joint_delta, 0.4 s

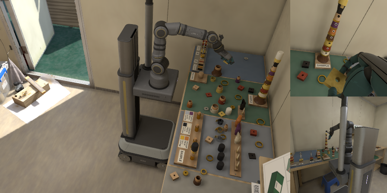R joints 9 -9 18 110 -14 40 60, 489 69 259, 19 32 -93, 82 -57 -3, 20, tips 14 16 91, 14 60 91, 6 37 53. Torso joints 460. Base. Camera 314 -1420 1318, -17 69 -70, 97 25 1

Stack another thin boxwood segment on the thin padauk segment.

R451547738432277746999485t500507498i501493498m500500501 B500500500
